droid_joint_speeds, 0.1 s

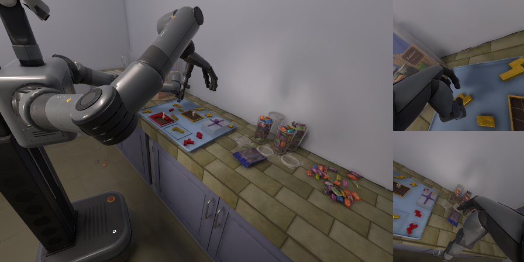R joints 80 78 -44 97 -99 88 -143, 566 -204 1119, 1 0 -100, 100 0 1, 96, tips 17 -11 123, 29 104 124, 6 105 125, -18 105 121. L joints 51 38 -41 66 22 -88 83, 725 343 812, 0 1 -100, -55 -84 -1, 11, tips 17 -26 107, 26 -64 108, 6 -44 74, -13 -40 66. Torso joints 546. Base. Camera 257 -792 1345, 41 74 -54, 90 -44 8

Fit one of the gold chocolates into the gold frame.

[0.01, 0.00, 0.00, 0.00, 0.00, 0.01, 0.01, 0.00, 0.000, 0.000, 0.000, 0.000, 0.000, 0.000, 0.000, 0.000, 0.000, 0.000, 0.000, 0.000, 0.16, -0.30, -0.04, -0.56, -0.09, -0.14, 0.49, 0.88, 0.000, 0.000, 0.000, 0.000, 0.000, 0.000, 0.000, 0.000, 0.000, 0.000, 0.000, 0.000, 0.000, 0.000, 0.000, 0.00]
